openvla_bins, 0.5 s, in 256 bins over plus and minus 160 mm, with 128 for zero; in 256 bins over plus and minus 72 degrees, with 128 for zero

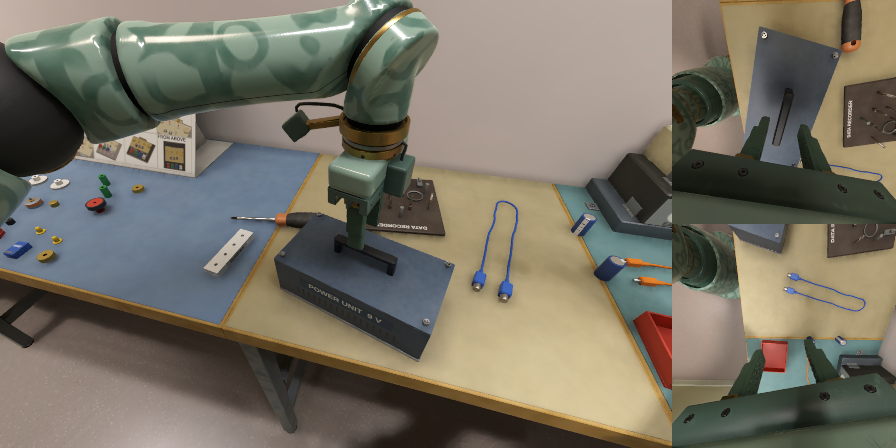R 357 -66 260, -2 73 68, 1 -68 73, 55. L 38 5 386, 0 73 68, 49 -60 64, 40. Base. Head 0 43. Camera 1256, 0 -73 -68

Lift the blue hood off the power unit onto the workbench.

128 128 128 128 128 128 128 130 130 127 129 128 129 93 128 128 128 128 128
